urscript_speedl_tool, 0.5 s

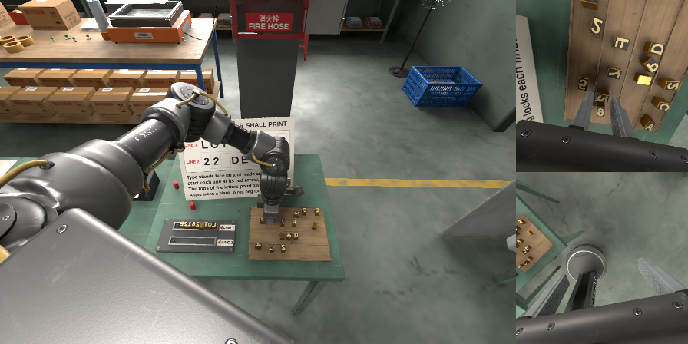R 463 349 119, 0 100 0, 88 0 -47, 110. L 43 706 391, 0 100 0, -6 0 -100, 27. Base. Head 28 50. Camera 744, 0 77 64, 100 0 0

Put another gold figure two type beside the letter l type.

speedl(in_tool([0.000, 0.000, 0.000, 0.00, 0.00, 0.00]), a=5) # right
rq_move(0) # right
speedl(in_tool([0.000, 0.000, 0.021, 0.00, 0.00, 0.02]), a=5) # left
rq_move(232) # left
set_base([0.000, 0.000, 0.000])
set_head([0.00, 0.00])
